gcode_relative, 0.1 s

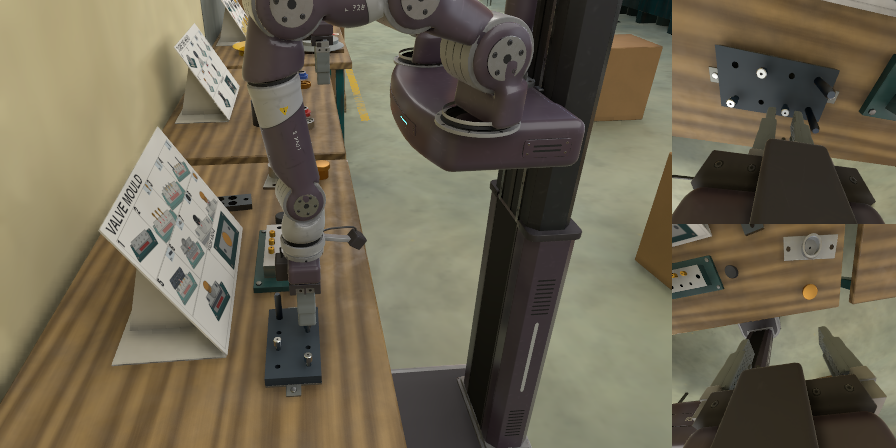R 276 -307 317, 0 0 -100, 0 -100 0, 94. L 341 258 65, 0 0 -100, -1 -100 0, 24. Base. Camera 337 967 658, -6 -86 -51, -100 8 -2

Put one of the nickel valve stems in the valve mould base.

T2 G91 G1 X0.3 Y-0.8 Z-5.7
